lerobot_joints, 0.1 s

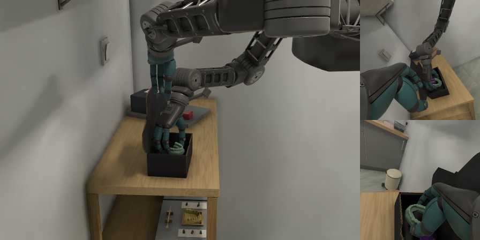R joints 16 31 -43 110 37 -62 4, 440 -53 934, -8 8 -99, 72 70 0, 54, tips 15 12 124, 22 75 125, 4 86 125, -12 76 121. L joints 103 51 -108 111 118 -49 -37, 461 94 1158, -1 -1 -100, -7 100 -1, 34, tips 15 -22 125, 21 -72 125, 4 -71 125, -13 -72 122. Torso joints 494. Base. Camera 482 1137 1473, -5 -93 -35, -100 6 -1
{"right_j1.pos": 15.6, "right_j2.pos": 31.0, "right_j3.pos": -42.6, "right_j4.pos": 110.4, "right_j5.pos": 37.4, "right_j6.pos": -62.0, "right_j7.pos": 4.3, "right_grip.pos": 56, "right_thumb_x.pos": 15.5, "right_thumb_y.pos": 12.1, "right_thumb_z.pos": 124.3, "right_index_x.pos": 21.6, "right_index_y.pos": 75.5, "right_index_z.pos": 125.5, "right_middle_x.pos": 4.0, "right_middle_y.pos": 86.4, "right_middle_z.pos": 125.1, "right_ring_x.pos": -12.4, "right_ring_y.pos": 76.3, "right_ring_z.pos": 121.3, "left_j1.pos": 102.9, "left_j2.pos": 50.8, "left_j3.pos": -107.6, "left_j4.pos": 111.0, "left_j5.pos": 117.6, "left_j6.pos": -48.5, "left_j7.pos": -37.3, "left_grip.pos": 36, "left_thumb_x.pos": 14.8, "left_thumb_y.pos": -22.1, "left_thumb_z.pos": 124.5, "left_index_x.pos": 20.7, "left_index_y.pos": -71.8, "left_index_z.pos": 125.5, "left_middle_x.pos": 4.2, "left_middle_y.pos": -71.4, "left_middle_z.pos": 125.2, "left_ring_x.pos": -12.7, "left_ring_y.pos": -72.0, "left_ring_z.pos": 121.5, "t1.pos": 494.4, "forward.pos": 0.0, "left.pos": 0.0, "turn_left.pos": 0.0}

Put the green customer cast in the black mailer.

{"right_j1.pos": 14.0, "right_j2.pos": 30.5, "right_j3.pos": -43.4, "right_j4.pos": 106.7, "right_j5.pos": 36.9, "right_j6.pos": -57.4, "right_j7.pos": 2.3, "right_grip.pos": 41, "right_thumb_x.pos": 17.2, "right_thumb_y.pos": 24.2, "right_thumb_z.pos": 123.2, "right_index_x.pos": 21.2, "right_index_y.pos": 64.6, "right_index_z.pos": 123.5, "right_middle_x.pos": 4.0, "right_middle_y.pos": 87.0, "right_middle_z.pos": 125.0, "right_ring_x.pos": -12.4, "right_ring_y.pos": 76.1, "right_ring_z.pos": 121.3, "left_j1.pos": 102.9, "left_j2.pos": 50.8, "left_j3.pos": -107.6, "left_j4.pos": 111.0, "left_j5.pos": 117.6, "left_j6.pos": -48.5, "left_j7.pos": -37.3, "left_grip.pos": 36, "left_thumb_x.pos": 14.9, "left_thumb_y.pos": -22.1, "left_thumb_z.pos": 124.5, "left_index_x.pos": 20.7, "left_index_y.pos": -71.9, "left_index_z.pos": 125.5, "left_middle_x.pos": 4.2, "left_middle_y.pos": -71.4, "left_middle_z.pos": 125.2, "left_ring_x.pos": -12.7, "left_ring_y.pos": -72.0, "left_ring_z.pos": 121.5, "t1.pos": 494.5, "forward.pos": 0.1, "left.pos": 0.1, "turn_left.pos": 0.0}
